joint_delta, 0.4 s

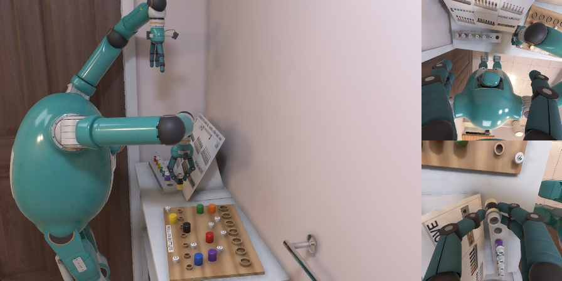R joints 93 61 -82 114 -82 81 73, 390 -154 108, -7 0 -100, -100 4 7, 16, tips 0 -17 145, 12 17 147, -12 16 146. L joints 148 37 -84 62 -42 114 -24, 340 -4 528, 0 0 -100, 0 -100 0, 126, tips 0 75 145, 12 -74 147, -12 -74 147. Torso joints 487. Base. Camera 29 -1487 723, 32 89 -32, 94 -33 3

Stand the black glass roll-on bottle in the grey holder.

R523346504452486501585485t500515494i500488496m500488496 L500499500499500500500500 B500500500
